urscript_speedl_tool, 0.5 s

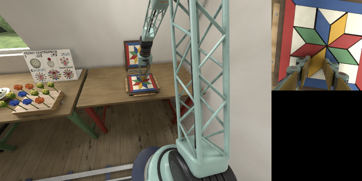R 76 601 727, 0 100 0, -99 0 -13, 37. Base. Camera 652, 0 75 67, 100 0 0

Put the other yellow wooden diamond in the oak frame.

speedl(in_tool([0.000, 0.000, 0.000, 0.00, 0.00, 0.00]), a=5)
rq_move(179)
set_base([0.000, 0.000, 0.000])
